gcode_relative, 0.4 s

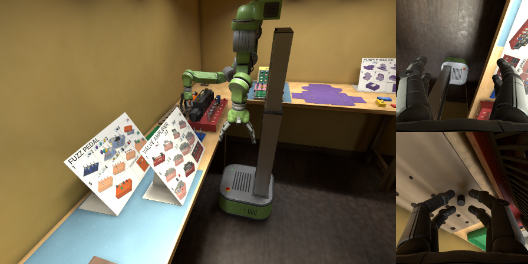R 492 63 64, 9 14 -99, -81 59 1, 25, tips 19 -21 146, 18 21 147, -18 20 147, -18 -21 146. L 45 574 203, 0 0 -100, 99 12 0, 126, tips 18 74 147, 18 -74 147, -18 -74 147, -18 74 147. Base. Camera -44 1382 722, 28 -81 -51, -95 -30 -4

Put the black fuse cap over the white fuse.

T1 G91 G1 X1.2 Y-1.2 Z-8.0 A-0.1 B-0.2 C-0.2 S25.5
